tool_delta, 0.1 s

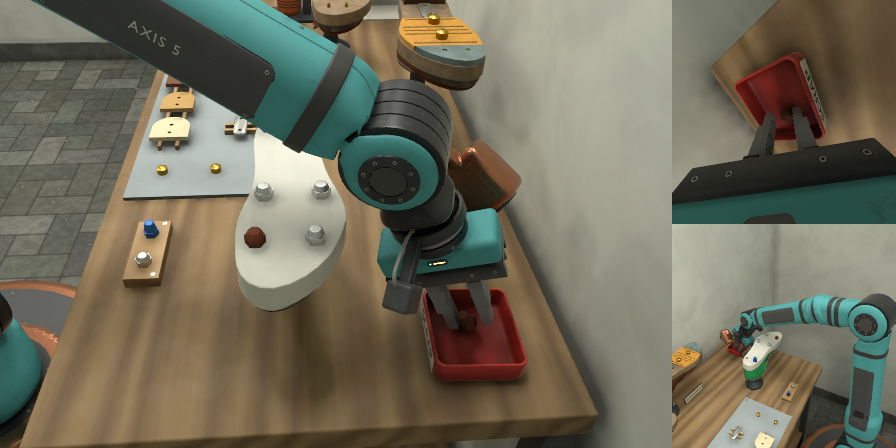R 144 456 383, 41 91 -1, -90 41 19, 25. Camera 1263, 1 66 75, 100 -1 0

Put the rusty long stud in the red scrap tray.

R500500500500500500501
